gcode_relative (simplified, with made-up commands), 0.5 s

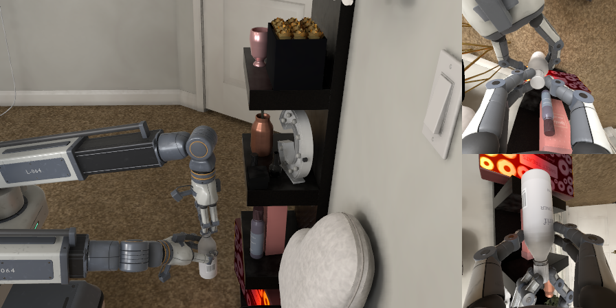R 631 38 118, 62 62 -47, -71 71 0, 41, tips 0 -30 145, 12 28 147, -12 28 147. L 633 46 187, 1 -1 -100, -35 94 -1, 12, tips 0 15 145, 12 -13 146, -12 -15 146. Camera 677 -922 967, 2 86 -50, 100 -2 0

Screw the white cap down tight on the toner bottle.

T1 G91 G1 X0.0 Y0.0 Z0.0 A0.0 B0.0 C0.0 S26.0
T2 G91 G1 X0.8 Y0.4 Z0.1 A-0.1 B-0.3 C-31.8 S0.0
